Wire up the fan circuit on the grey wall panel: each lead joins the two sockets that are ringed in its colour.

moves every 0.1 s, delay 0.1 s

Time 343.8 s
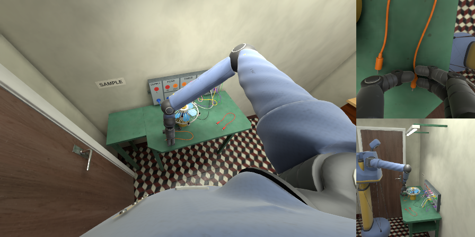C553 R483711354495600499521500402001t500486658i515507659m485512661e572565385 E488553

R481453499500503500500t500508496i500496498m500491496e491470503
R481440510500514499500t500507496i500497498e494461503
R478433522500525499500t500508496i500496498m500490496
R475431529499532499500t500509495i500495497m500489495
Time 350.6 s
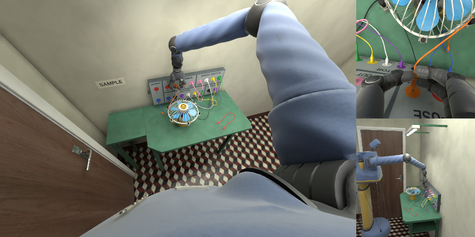C553 R498662448498600506408501461001t500486659i515507660m485511662e579528383 E488553

R498501502
R498502502
R498501503
R498499504t500508495
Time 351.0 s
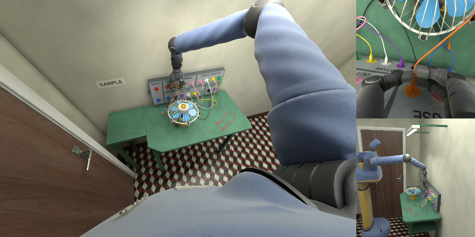C553 R497663450498600506408501461001t500486659i515507660m485512662e578529383 E488553

R498499505t500509495i500494497m500490495
R498498506t500510494i500493496m500488494
R497499508t500512493i500493496
R496498511t500513492i500492495m500486493
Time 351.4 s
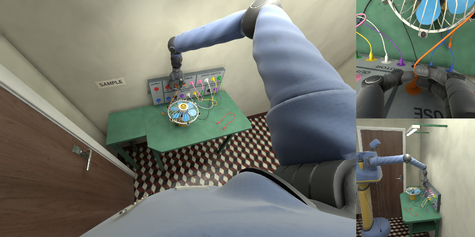C553 R496663453498600506408501461000t500487659i515506660m485512662e575530384 E488553

R496499510t500514491i500491494m500485492
hold
R499499504
R500499501i500492495
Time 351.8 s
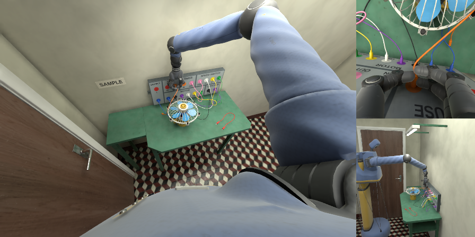C553 R496663454498600507408501461000t500487659i515506659m485512661e574531385 E488553

R500499500
hold
hold
R500499497t500517489i500489493m500482490
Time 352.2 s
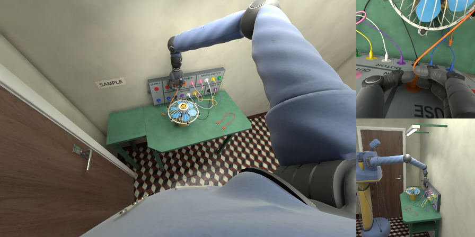C553 R496663453498600507408501461000t500487659i515506659m485512661e575530384 E488553

R501499493t500518488i500488493
R502499491i500488492m500481489
R502498489t500518487
R502498487
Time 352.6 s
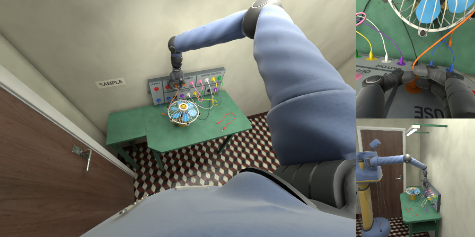C553 R497663451498600507408501461000t500487659i515504659m485511661e577530383 E488553

R502498487
R501499490e501501500
R501500493t500516490i500492495m500483492e500501500
Rt500512492i500494496m500486493e499502500
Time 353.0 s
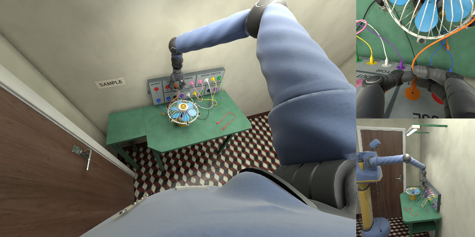C553 R498663447498600507408501461000t500487659i515504658m485511661e580529383 E488553

Rt500509494i500497498m500489495
hold
Rt500510494
hold
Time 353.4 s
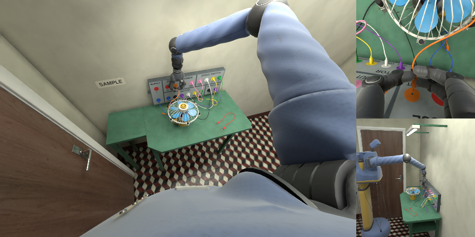C553 R498662447498600506408501461000t500487659i515504659m485511661e580528383 E488553

hold
R497489493499503500500
R494480487499507500500
R492474482500510500500t500511493i500495497m500488494
R491472479499511500500t500510494i500496498
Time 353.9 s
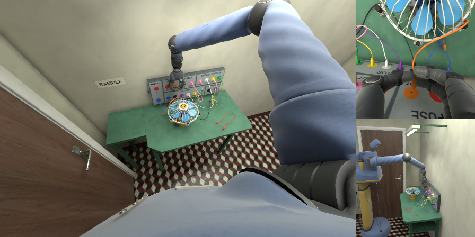C553 R497658444498600506406500466000t500487660i515504659m485511662e581526382 E488553

R490471479499512500500e500488498
R490471479499512500500t500512493i500494497m500487494
R487473478499513500500t500514491i500493495m500486492
R486476477499514500500t500515490i500492495m500484492
